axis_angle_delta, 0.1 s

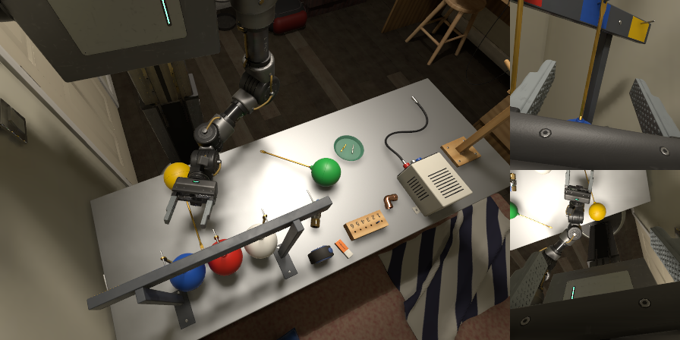R 383 -52 773, 0 0 -100, 0 -100 0, 110. L 444 -8 240, 87 -39 30, -41 -91 0, 80. Camera 677 86 915, -42 15 -90, 29 96 2

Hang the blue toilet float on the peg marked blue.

right position: 0.0 0.0 0.0
left position: -0.2 0.0 0.1; rotation: -0.26 -0.96 0.13 0.2
